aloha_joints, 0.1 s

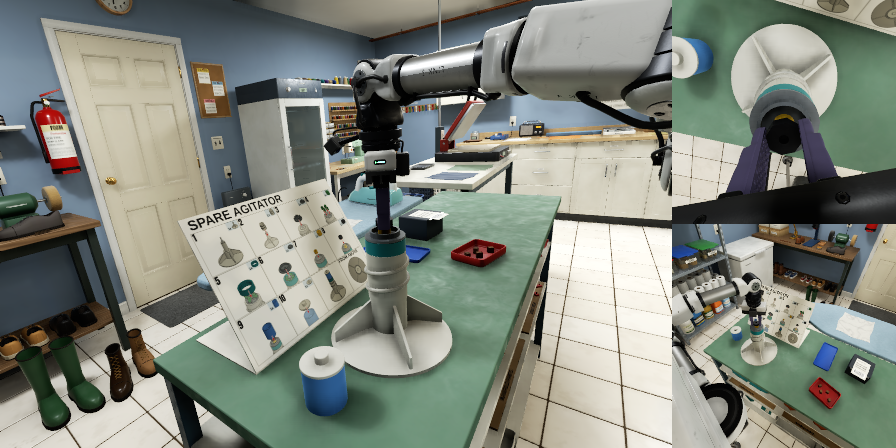R joints -101 110 82 104 69 93 -50, 572 340 236, 0 0 -100, 71 -70 0, 29. Torso joints 683. Base. Camera 155 719 403, 80 -53 -29, -57 -81 -9
[-1.759, 1.915, 1.429, 1.813, 1.206, 1.617, -0.880, 0.26, 0.683, 0.000, 0.000, 0.000]

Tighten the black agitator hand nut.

[-1.752, 1.871, 1.396, 1.813, 1.239, 1.658, -0.501, 0.22, 0.683, 0.000, 0.000, 0.000]
